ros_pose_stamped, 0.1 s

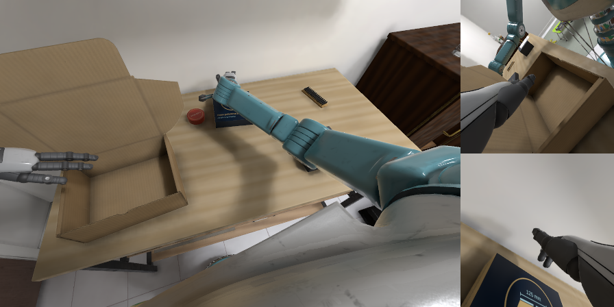R 709 -295 44, 32 -21 -92, 78 -49 39, 0, tips 64 96 80, 24 81 105, 5 84 111. L 493 272 145, 17 -1 -99, 10 100 0, 30, tips 55 -104 74, 27 -144 97, 4 -153 102. Base. Camera 139 -30 534, 50 -24 -83, -42 -91 0
right_pose: {position: {x: 0.7089, y: -0.2946, z: 0.0442}, orientation: {x: 0.859, y: 0.472, z: 0.090, w: 0.174}}
right_gripper: {position: 0.0000}
right_thumb: {thumb_x: 0.0643, thumb_y: 0.0955, thumb_z: 0.0798}
right_index: {index_x: 0.0235, index_y: 0.0810, index_z: 0.1054}
right_middle: {middle_x: 0.0048, middle_y: 0.0842, middle_z: 0.1108}
left_pose: {position: {x: 0.4931, y: 0.2716, z: 0.1449}, orientation: {x: 0.049, y: 0.995, z: -0.002, w: 0.085}}
left_gripper: {position: 0.0296}
left_thumb: {thumb_x: 0.0551, thumb_y: -0.1038, thumb_z: 0.0745}
left_index: {index_x: 0.0268, index_y: -0.1437, index_z: 0.0967}
left_middle: {middle_x: 0.0044, middle_y: -0.1529, middle_z: 0.1021}
base: {forward: 0.0000, left: 0.0000, turn_left: 0.000}

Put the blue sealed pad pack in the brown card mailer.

right_pose: {position: {x: 0.7122, y: -0.2945, z: 0.0427}, orientation: {x: 0.859, y: 0.469, z: 0.099, w: 0.180}}
right_thumb: {thumb_x: 0.0635, thumb_y: 0.0963, thumb_z: 0.0796}
right_index: {index_x: 0.0236, index_y: 0.0809, index_z: 0.1054}
right_middle: {middle_x: 0.0047, middle_y: 0.0841, middle_z: 0.1107}
left_pose: {position: {x: 0.4929, y: 0.2715, z: 0.1451}, orientation: {x: 0.049, y: 0.995, z: -0.003, w: 0.085}}
left_gripper: {position: 0.0298}
left_thumb: {thumb_x: 0.0551, thumb_y: -0.1037, thumb_z: 0.0745}
left_index: {index_x: 0.0267, index_y: -0.1439, index_z: 0.0965}
left_middle: {middle_x: 0.0045, middle_y: -0.1531, middle_z: 0.1019}
